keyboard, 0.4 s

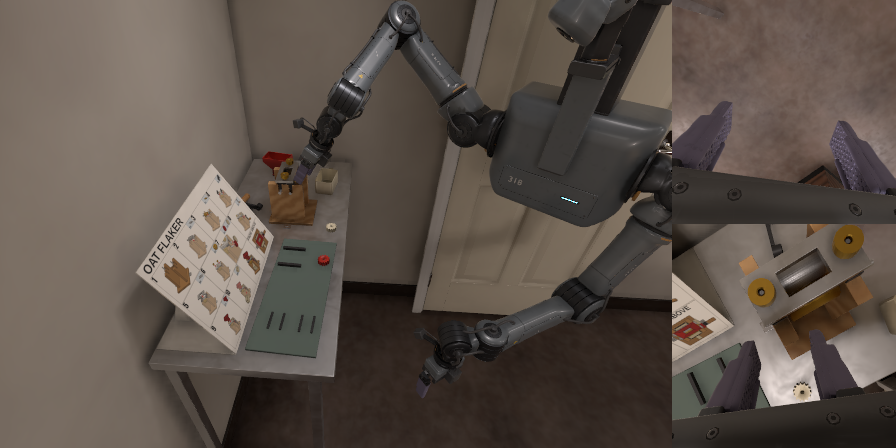R -99 582 970, -42 89 18, 41 1 91, 48. L 276 967 511, -4 100 1, 86 3 50, 94. Base. Camera 1623, 0 63 78, 100 0 0

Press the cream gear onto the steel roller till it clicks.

R> d64 f66 s27 i3 q2 j5
